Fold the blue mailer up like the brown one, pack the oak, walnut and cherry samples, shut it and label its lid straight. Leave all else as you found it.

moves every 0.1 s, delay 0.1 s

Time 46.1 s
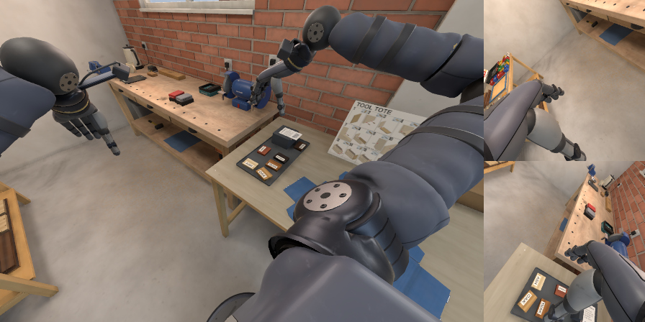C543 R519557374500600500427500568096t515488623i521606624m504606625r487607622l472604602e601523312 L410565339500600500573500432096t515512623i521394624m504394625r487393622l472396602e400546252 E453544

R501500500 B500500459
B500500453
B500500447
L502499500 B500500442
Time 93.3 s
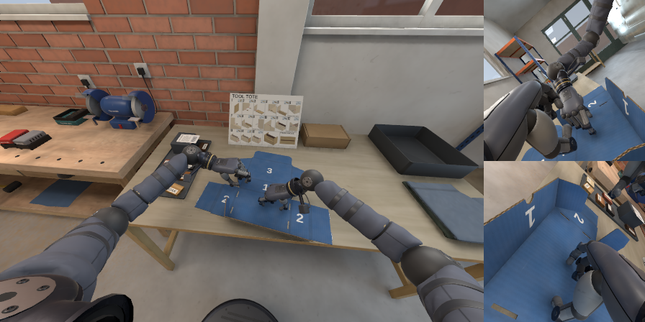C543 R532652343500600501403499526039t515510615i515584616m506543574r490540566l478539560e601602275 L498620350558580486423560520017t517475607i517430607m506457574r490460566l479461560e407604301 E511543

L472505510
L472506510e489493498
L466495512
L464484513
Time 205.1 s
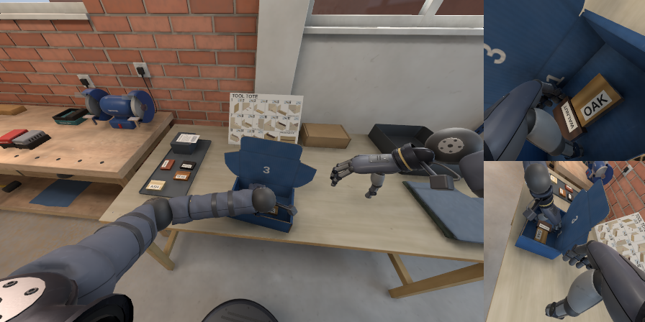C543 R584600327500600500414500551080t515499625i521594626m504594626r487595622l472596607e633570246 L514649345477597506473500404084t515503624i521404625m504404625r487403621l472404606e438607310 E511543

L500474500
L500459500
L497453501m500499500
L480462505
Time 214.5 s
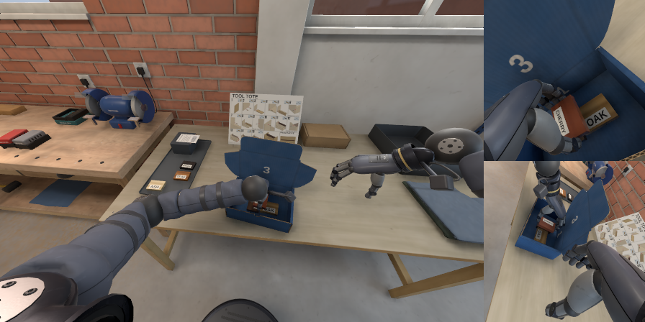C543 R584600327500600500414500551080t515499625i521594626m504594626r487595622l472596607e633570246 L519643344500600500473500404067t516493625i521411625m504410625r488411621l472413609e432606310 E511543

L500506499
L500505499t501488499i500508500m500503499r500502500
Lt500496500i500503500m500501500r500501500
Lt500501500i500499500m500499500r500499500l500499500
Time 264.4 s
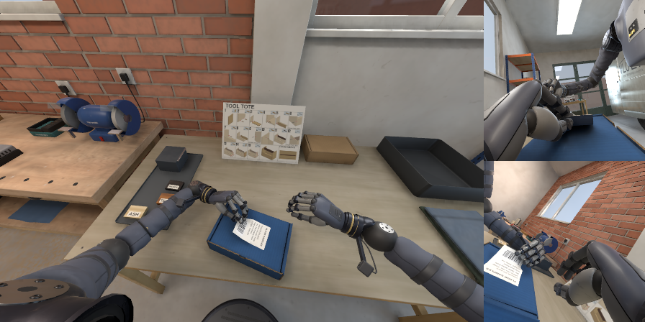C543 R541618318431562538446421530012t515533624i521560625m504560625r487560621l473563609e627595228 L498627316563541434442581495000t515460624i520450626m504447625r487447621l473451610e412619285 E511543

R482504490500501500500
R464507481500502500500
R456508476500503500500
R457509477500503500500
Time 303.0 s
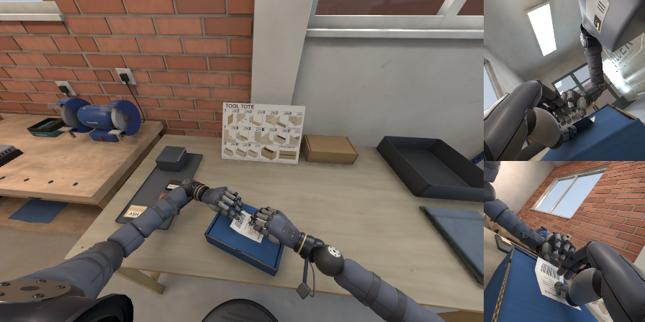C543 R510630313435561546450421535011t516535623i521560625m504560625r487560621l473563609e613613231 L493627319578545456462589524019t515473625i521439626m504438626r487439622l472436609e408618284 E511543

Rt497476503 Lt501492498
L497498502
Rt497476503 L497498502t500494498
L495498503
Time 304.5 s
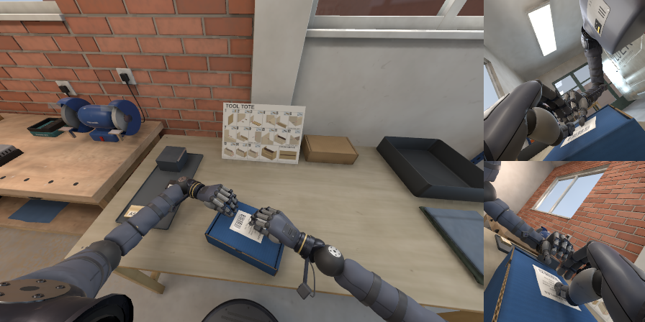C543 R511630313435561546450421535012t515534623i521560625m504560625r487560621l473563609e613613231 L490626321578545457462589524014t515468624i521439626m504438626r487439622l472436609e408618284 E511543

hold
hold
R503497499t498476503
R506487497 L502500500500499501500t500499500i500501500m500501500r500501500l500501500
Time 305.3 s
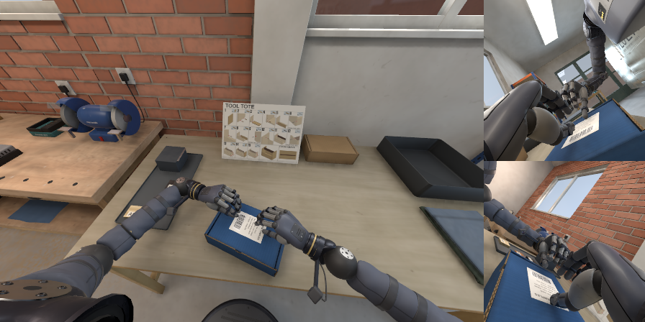C543 R517625309436562545449421535032t513513626i521560625m504560625r487560621l473563609e619607227 L495625320577555469449583520012t515467624i521440626m504439626r487440622l473437609e402616279 E511543

R523500489t501514499e504494472 L521499490503489507500
R522502490t502517498e504494475 L521503491502493504500
R518509492t501514498e500498480 L518509492
R512515495t501508499 L513515494
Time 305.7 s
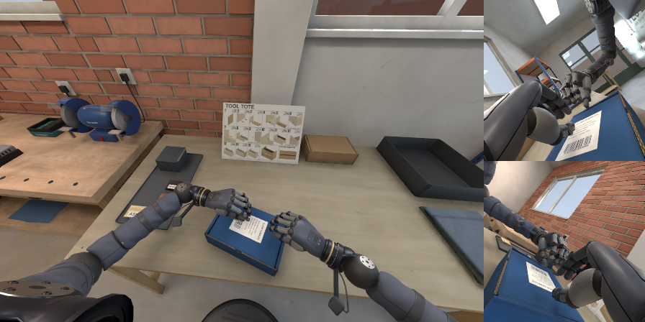C543 R526626305436562545449421535016t515529625i521560625m504560625r487560621l473563609e620604216 L503626316576562479441579517012t515467624i521440626m504439626r487440622l473437609e400617276 E511543

R505516498 L507516497
R501513499t500502500 L502512499
R500508500 L500506500
L499504500
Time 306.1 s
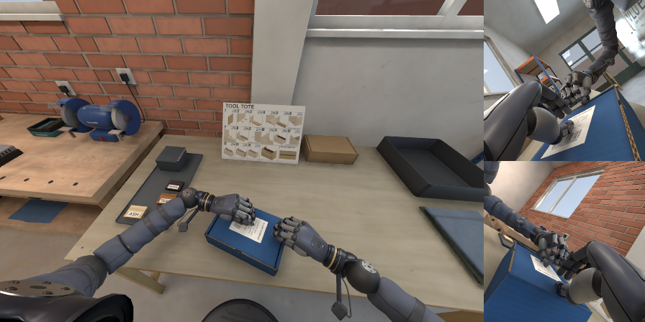C543 R528631304436561546450421535007t515538623i521560625m504560625r487560621l473563609e618606213 L505631316576561480441579517008t515463623i521440626m504439626r487440622l473437609e402619275 E511543

Rt500494501 L494503503t500505502
Rt500492502 L489502506t500506502
Rt500491502 L486502508t500508502
Rt499489502 L485502508t499509502
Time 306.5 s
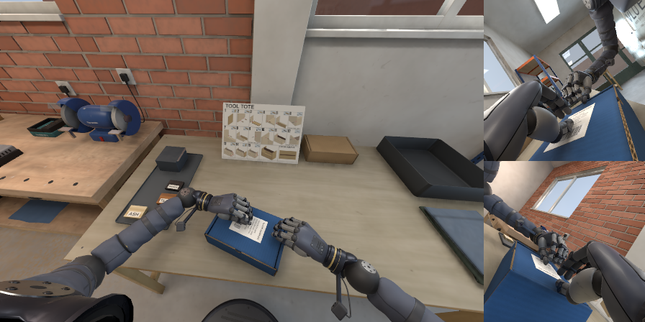C543 R528631304436561546450421535007t515539623i521560625m504560625r487560621l473563609e618606214 L501631317576561479441579517006t516461623i521440626m504439626r487440622l473437609e401618275 E511543

Rt499488502 L485501508t499510502
Rt499488503 L486500506t499511503
Rt499487503 L494491501t499512503
Rt499486503 L505483494t499512502
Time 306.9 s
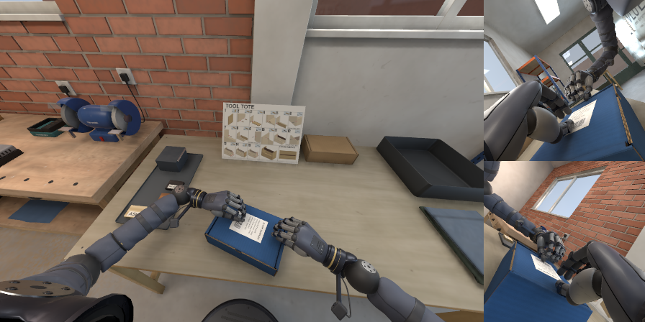C543 R528631304435561546450421535008t515538623i521560625m504560625r487560621l473563609e618606214 L497629319576561479441579516012t515467625i521440626m504439626r487440622l473437609e398616275 E511543

Rt499486503 L516486487t499507501e502502497
Rt499485503 L522494481t500497499
Rt499484503 L525499478t500494499
L525501478t501493499
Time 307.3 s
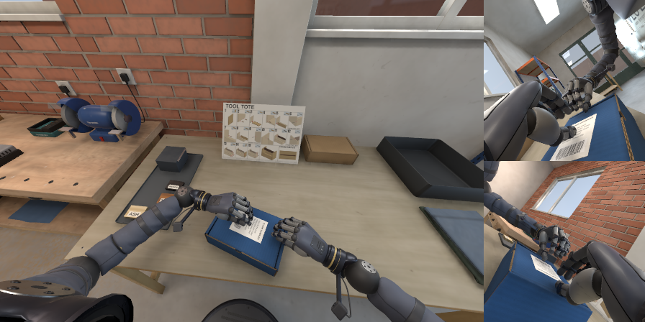C543 R528631304435561546450421535009t515537623i521560625m504560625r487560621l473563609e618606214 L505626311576562479441579517016t515471625i521440626m504439626r487440622l473437609e400618274 E511543

Rt499483503 L522507480
Rt499482503 L518512484
L511513492
Rt500481503 L504511498
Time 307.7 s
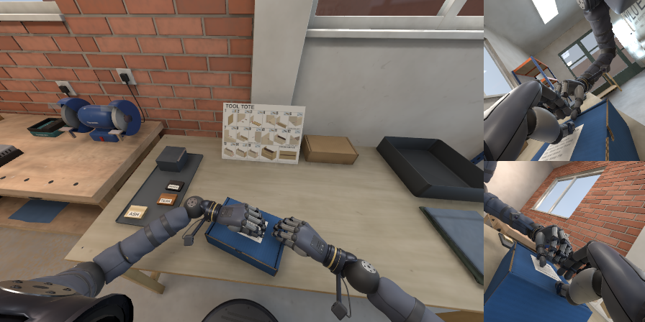C543 R528631304435561546450421535009t515536624i521560625m504560625r487560621l473563609e618606214 L513630305576562479441579517012t515467625i521440626m504439626r487440622l473437609e403621271 E511543

L501506500
Rt500480503 L499504501t499503500
L494502504
Rt499479503 L488502507t499506501
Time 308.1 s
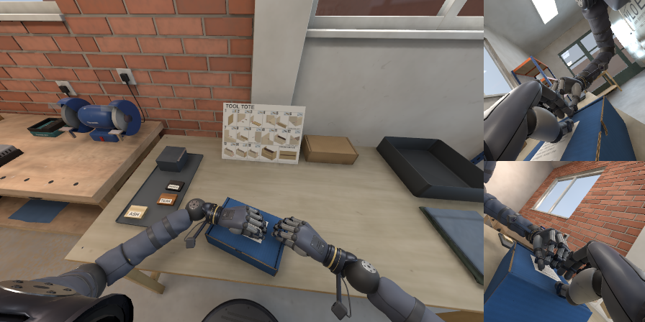C543 R528631304435561546450421535010t515536624i521560625m504560625r487560621l473563609e618607214 L512631305576561479441579517007t515462623i521440626m504439626r487440622l473437609e403621271 E511543

L484501508t499507502
Rt499478503 L483501508t499508502
L484502509t499509502
Rt499478503 L484502509t499510502
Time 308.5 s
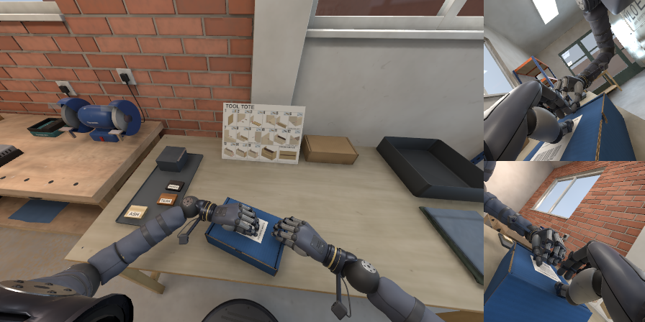C543 R528630304435561546450421535010t515535624i521560625m504560625r487560621l473563609e618607214 L506631308576561479441579517008t515463623i521440626m504439626r487440622l473437609e400619271 E511543

L484502509
Rt500477503 L483502509t499511502e494497498
L483502509t499512502e495498498
L483502508t498513502
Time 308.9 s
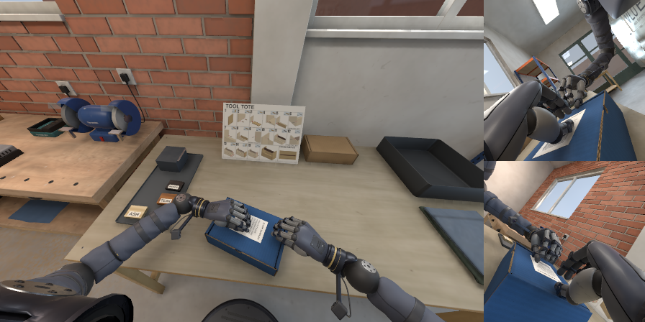C543 R528630304435561546450421535011t515535624i521560625m504560625r487560621l473563609e618606214 L499631311576561479441579517008t516463623i521440626m504439626r487440622l473437609e397617270 E511543

Rt500476502 L483502509
L484503508t498513502
L490503506
Rt500476502 Lt498514503
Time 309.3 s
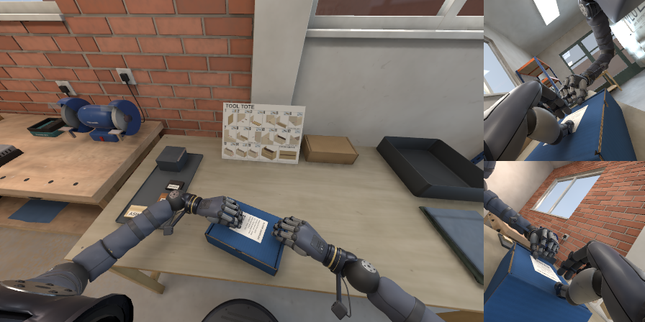C543 R528630304435561546450421535011t515534624i521560625m504560625r487560621l473563609e618607214 L494630314577561479441579517009t515464623i521440626m504439626r487440622l473437609e395616270 E511543

hold
Rt500475503 Lt498515503
L500502502
L506493502t498515502
L514485503t498515502
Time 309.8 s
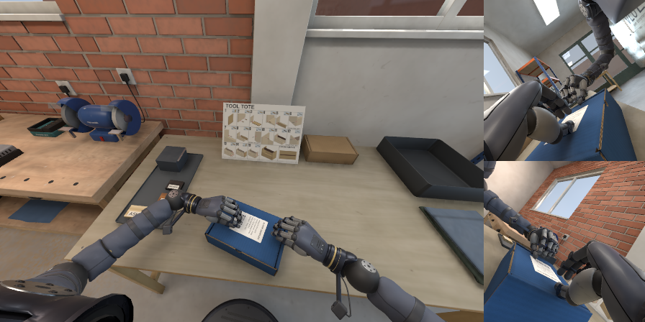C543 R528630304435561546450421534012t515534624i521560625m504560625r487560621l473563609e619606214 L494630314576561479441579516012t516466625i521440626m504439626r487440622l473437609e395615271 E511543

Rt500475502 L526487504t497511501
L534494505500499500500t499498500
L537499504t501490499
L536501504t502488499
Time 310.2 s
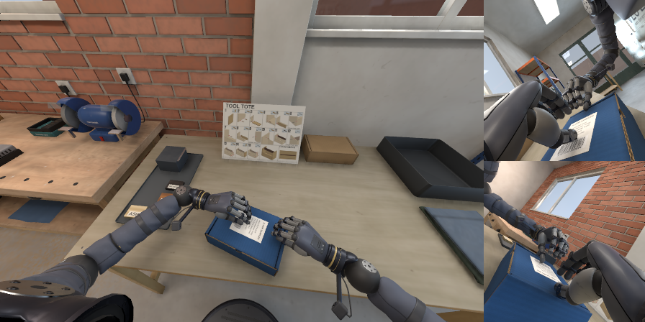C543 R528630304435561546450421535011t515534624i521560625m504560625r487560621l473563609e619606214 L505626315576562480441579516023t513478626i521440626m504439626r487440622l473437609e402618277 E511543

L533506503t501491499
L528511502t501496499e524511506
L516513502t500498499
L506511501
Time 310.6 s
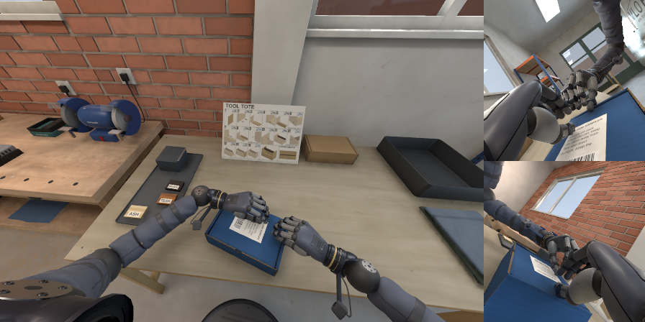C543 R528630304435561546450421535012t515534624i521560625m504560625r487560621l473563609e619606214 L518629316576561480441579516012t515467625i521440626m504439626r487440622l473437609e411622280 E511543

Rt500475502
L499504500t499504501
L494503503
R501507500t500476502 L488502506t500507502
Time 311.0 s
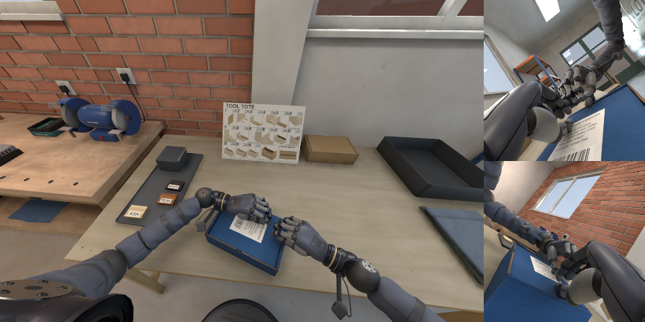C543 R528630304435561546450421535012t515534624i521560625m504560625r487560621l473563609e619606214 L518631316576561480441579516007t515461623i521440626m504439626r487440622l473437609e411622280 E511543

L484502508t500509502
L483502508t500510502
L483502508
L484502508t499511503
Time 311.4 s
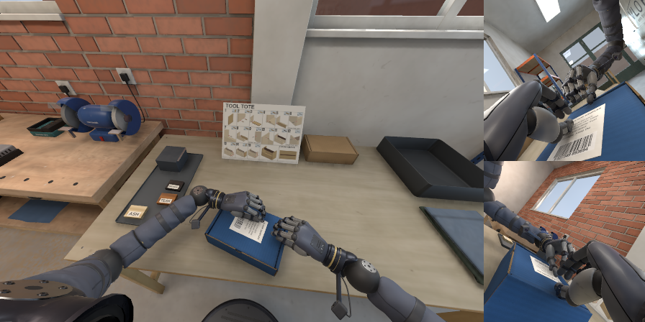C543 R528630304435561546450421535012t515534624i521560625m504560625r487560621l473563609e619606214 L512630319576561480441579516007t516462623i521440626m504439626r487440622l473437609e408620280 E511543

L483503508t498512503
L483503508t498512503
L483503508t498513503
L483503508t497514502
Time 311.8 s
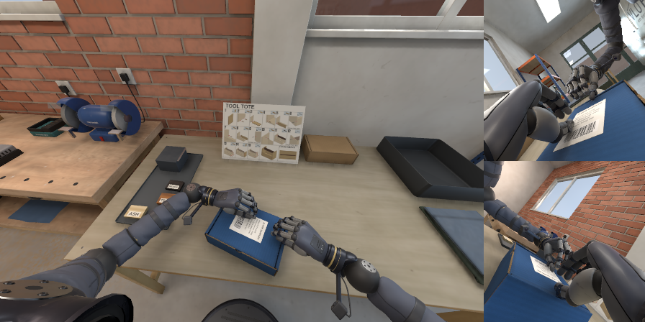C543 R528630304435561546450421535012t515534624i521560625m504560625r487560621l473563609e619606214 L506630322577561480441579516008t516463624i521440626m504439626r487440622l473437609e405618280 E511543

Rt501477502 L483504509t497515502
L484504508
L490503506t497516503
R502503500t501471502i500506500m500505500r500506500l500505500 L495500503t498521502i500496500m500496500r500496500l500496500
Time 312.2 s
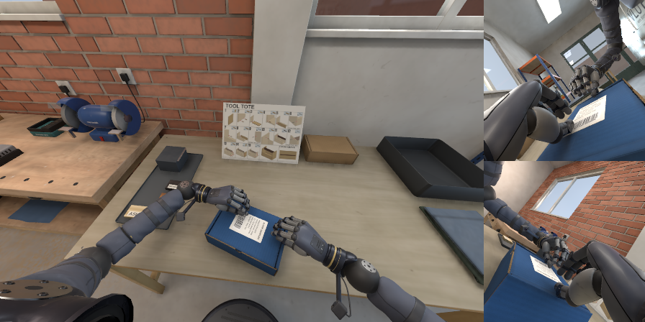C543 R528630304435561546450421535012t515534623i521560625m504560625r487560621l473563609e618606214 L499630325577561480441579516008t515463624i521440626m504439626r487440622l473437609e403617280 E511543

R506484498t501460499i500514500m500514500r500513500l499514500 L492483503t498531501i500488500m500488500r500487500l500489500
R512464495t501457498i500516500m500515500r501513500l499515500 L485466504t498538499i500484500m500486500l500487501e486488502
R520454490m500512500r500511500l500511500 L474460505t499530497m500488500r500489500l500488500
R526453485t501496499m500505500r500506500 L464464505t501500499r500493500l500493500
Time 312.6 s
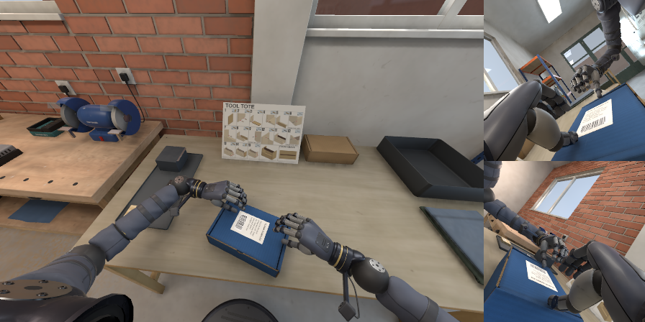C543 R531620302436562546450421535062t516497624i521574625m504574625r488573622l472577609e626596212 L495621326576562480441579516052t514495625i521427626m504428626r487428622l473426610e397612280 E511543

R526458483t500518502 L460470505t501486501
R524462484t500523502 L462474504t501483501
R517473490t499518501e510464487 L462475506t501490500
R507488496t499510500 L460473507
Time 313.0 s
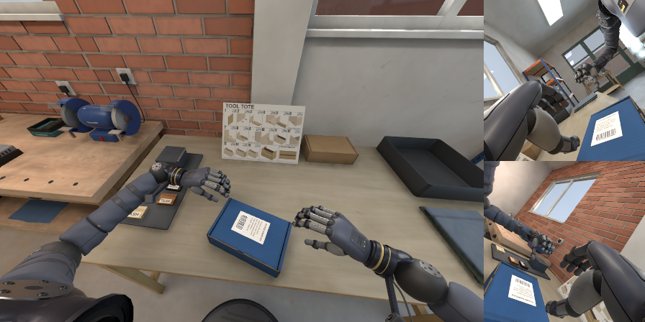C543 R542603296436562545449421535052t516510625i521577625m504577625r487577622l473579609e632578204 L478608329576562480441579516047t514486625i521423626m504424626r487423622l473421609e387604279 E511543

R502497499t499504500 L469479505
L486490502
R500500500
hold
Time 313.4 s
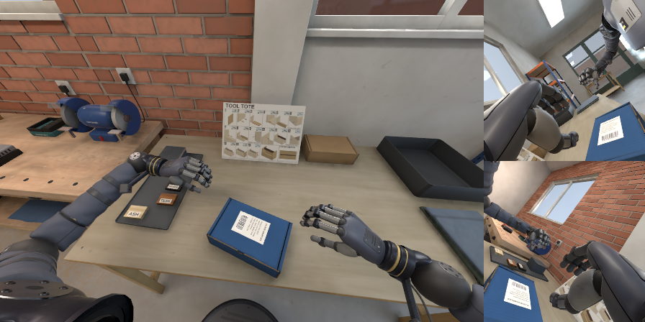C543 R543601295436562546449421535046t515516625i521577625m504577625r487577622l473579609e632576204 L468601330576562480441579516045t515483624i521423626m504424626r487423622l473421609e383599278 E511543

hold
hold
hold
hold
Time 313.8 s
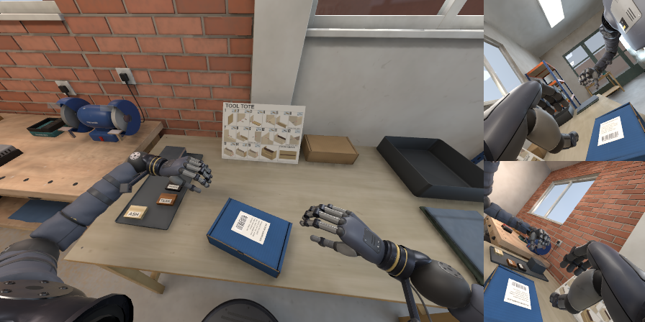C543 R543601295436562545450421535046t515516625i521577625m504577625r487577622l473579609e632577204 L468601330576562480441579516045t515483624i521423626m504424626r487423622l473421609e383599278 E511543

L500501499
hold
hold
R499500499
hold
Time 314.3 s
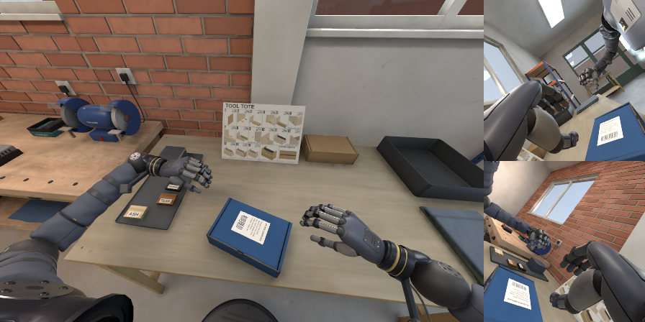C543 R543601295436562545450421535046t515516625i521577625m504577625r487577622l473579609e632577204 L468601330576562480441579516045t515483624i521423626m504424626r487423622l473421609e383599278 E511543

R500500500
hold
hold
hold
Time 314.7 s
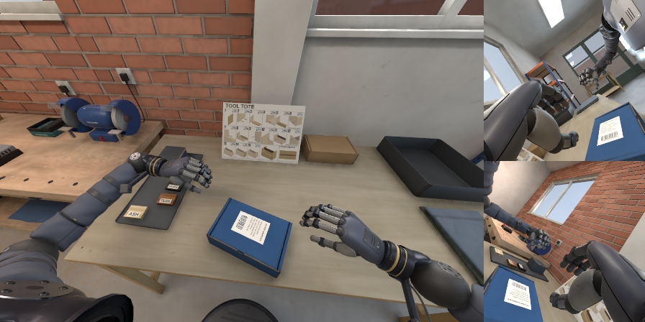C543 R543601295436562545450421535046t515516625i521577625m504577625r487577622l473579609e632577204 L468601330576562480441579516045t515483624i521423626m504424626r487423622l473421609e383599278 E511543

hold
hold
hold
hold
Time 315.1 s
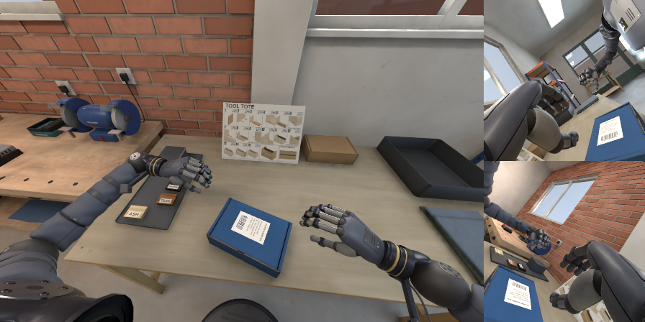C543 R543601295436562545450421535046t515516625i521577625m504577625r487577622l473579609e632577204 L468601330576562480441579516045t515483624i521423626m504424626r487423622l473421609e383599278 E511543

done
